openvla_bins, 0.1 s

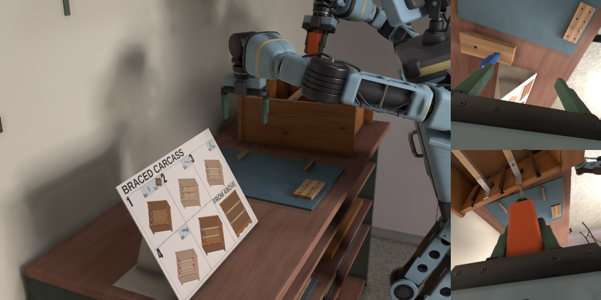R 315 -355 1923, -22 98 4, 82 20 -53, 42. L 56 -96 1558, 1 94 35, 92 13 -38, 110. Base. Camera 750, -2 -93 -36

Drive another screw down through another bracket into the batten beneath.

128 135 137 127 132 129 74 128 128 128 128 128 128 255 128 128 128
